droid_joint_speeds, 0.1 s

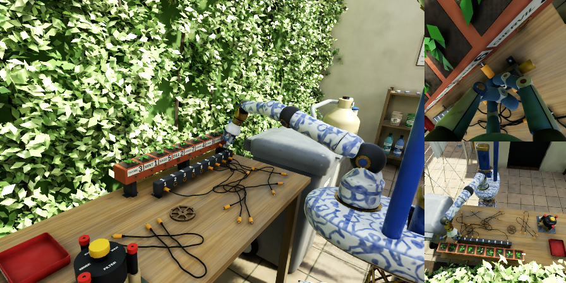R joints 8 71 -34 33 51 68 131, 770 -145 96, 35 17 -92, -88 -27 -38, 13, tips 0 29 102, 1 4 140, -11 -2 143. Torso joints 485. Base. Camera -19 1038 602, 56 -76 -32, -79 -61 4

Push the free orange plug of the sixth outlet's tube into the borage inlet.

[0.05, 0.03, -0.01, -0.16, -0.01, 0.09, 0.07, 0.84, 0.000, 0.000, 0.000, 0.000, 0.000, 0.000, 0.000, 0.000, 0.000, 0.000, 0.000, 0.000, 0.00]
